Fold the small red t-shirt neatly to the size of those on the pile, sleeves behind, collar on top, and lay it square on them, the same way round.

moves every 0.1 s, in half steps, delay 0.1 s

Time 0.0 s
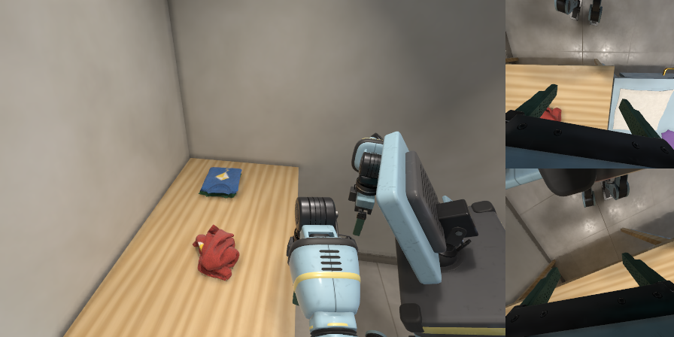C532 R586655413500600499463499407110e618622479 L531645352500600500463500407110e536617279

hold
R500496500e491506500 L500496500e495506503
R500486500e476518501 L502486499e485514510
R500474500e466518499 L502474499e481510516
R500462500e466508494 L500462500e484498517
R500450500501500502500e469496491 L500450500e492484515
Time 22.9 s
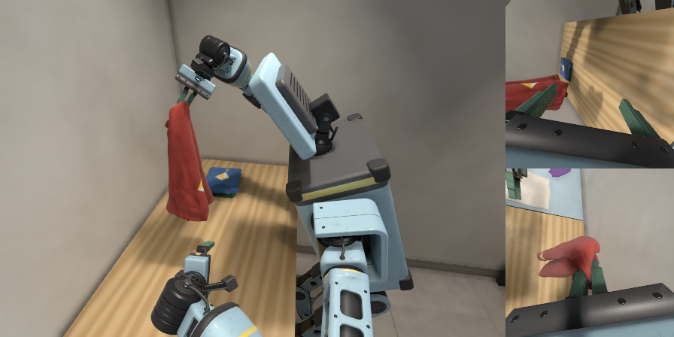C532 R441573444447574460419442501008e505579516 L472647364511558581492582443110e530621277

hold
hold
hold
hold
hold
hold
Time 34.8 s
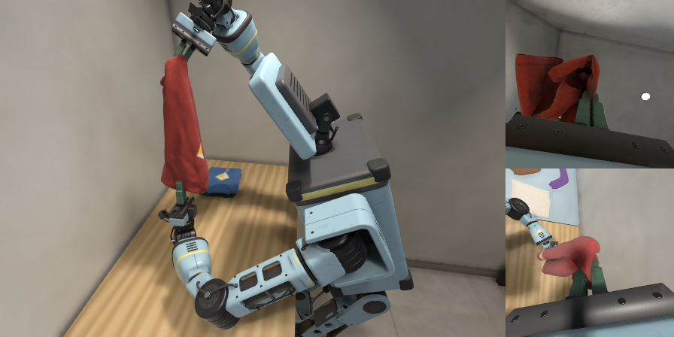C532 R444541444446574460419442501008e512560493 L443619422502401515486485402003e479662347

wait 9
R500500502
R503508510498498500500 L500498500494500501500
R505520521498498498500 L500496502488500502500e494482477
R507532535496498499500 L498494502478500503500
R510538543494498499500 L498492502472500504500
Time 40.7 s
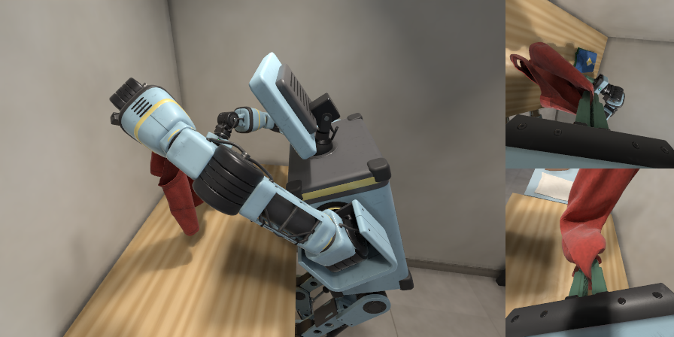C532 R455642476465565432410456505008e533626558 L439585436509570571509429570003e489566346

R500500500500500500540
R500500500500500500539
hold
hold
hold
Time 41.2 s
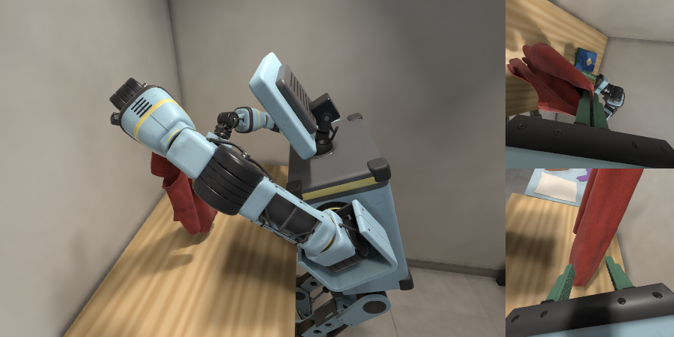C532 R455642476465565432410456505055e533626558 L439585436509570571509429570003e489566346

hold
hold
hold
R505498503498500500500
R512496510496502503500
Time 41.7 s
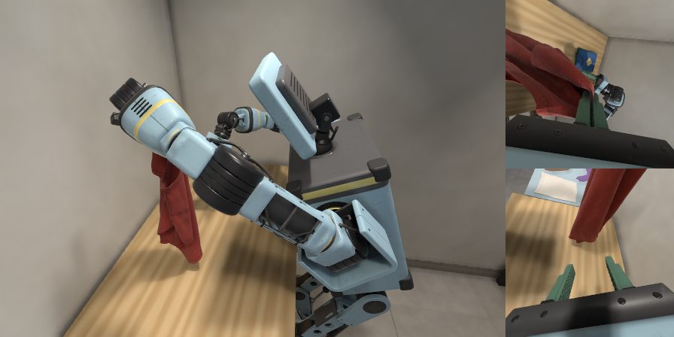C532 R455642476465564432410456505055e533627559 L439585436509570571509429570003e489566346

R519494519493502507500
R524490529491502509500
R529488530489502510500
R531488532489502510500
R531490532489502510500
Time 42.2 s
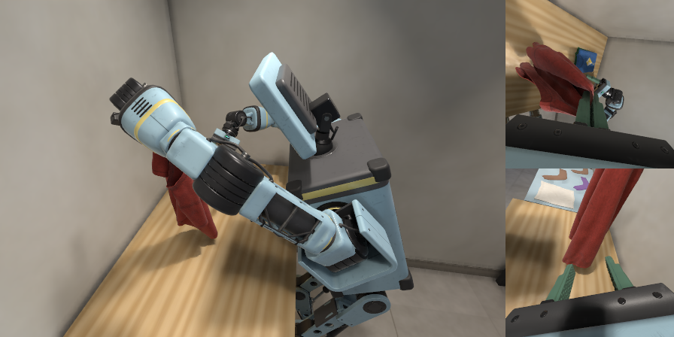C532 R462640483458555428414450511055e547627564 L439585436509570571509429570003e489566346

R531488530489502510500
R531488530489502510500
R529488532489502510500
R526490528491502509500
R519492521493502507500
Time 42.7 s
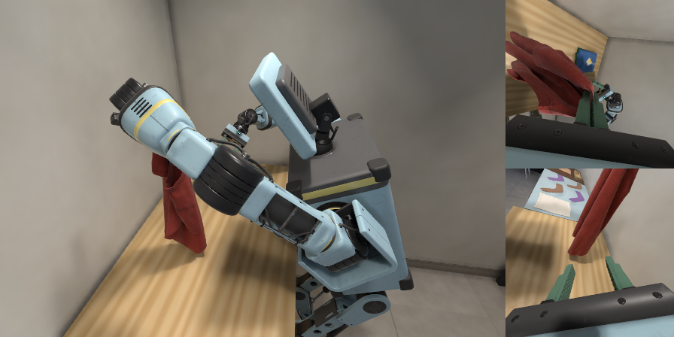C532 R470636491452544424420443518055e564623566 L439585436509570571509429570003e489566346

R512494510
R505498503498500502500
hold
hold
hold
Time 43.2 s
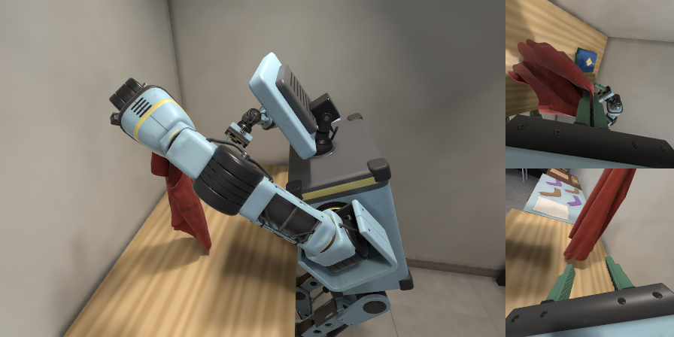C532 R471636493450542424421442520055e568622567 L439585436509570571509429570003e489566346

hold
hold
R502500500
hold
hold
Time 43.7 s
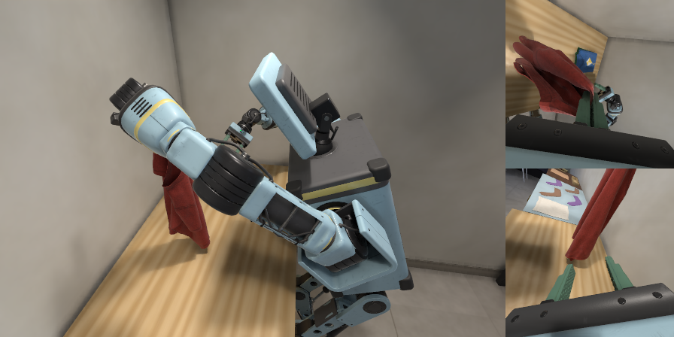C532 R472636493450542424421442519055e568622567 L439585436509570571509429570003e489566346

hold
hold
hold
hold
hold
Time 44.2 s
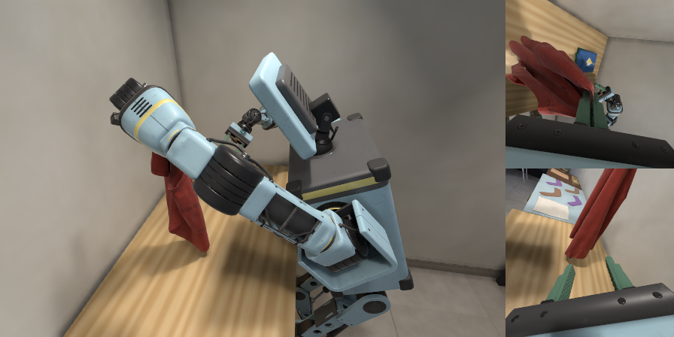C532 R472636493450542424421442519055e568622567 L439585436509570571509429570003e489566346

hold
hold
hold
hold
hold
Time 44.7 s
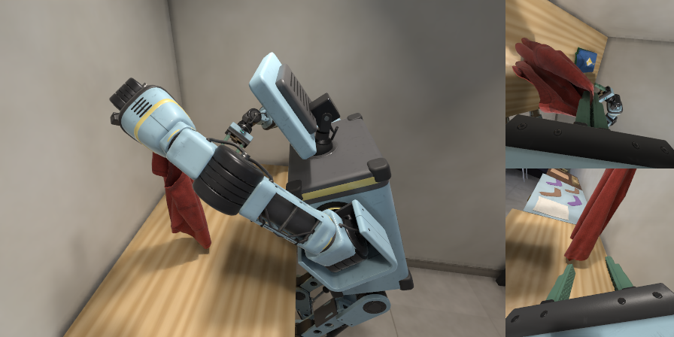C532 R472636493450542424421442519055e568622567 L439585436509570571509429570003e489566346

hold
hold
hold
hold
hold
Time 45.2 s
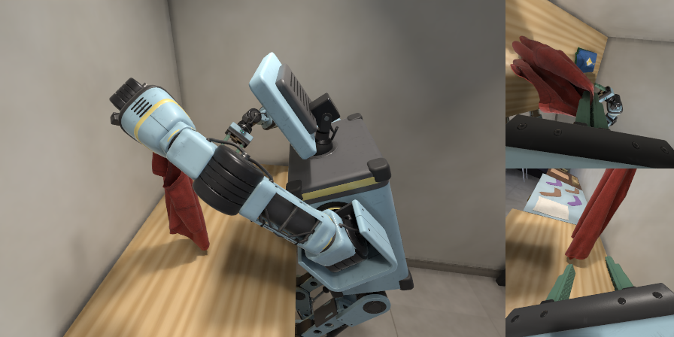C532 R472636493450542424421442519055e568622567 L439585436509570571509429570003e489566346

hold
hold
hold
hold
hold
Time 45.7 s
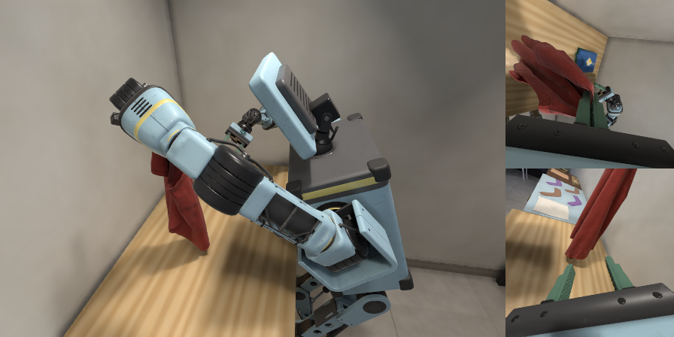C532 R472636493450542424421442519055e568622567 L439585436509570571509429570003e489566346

hold
hold
hold
hold
hold
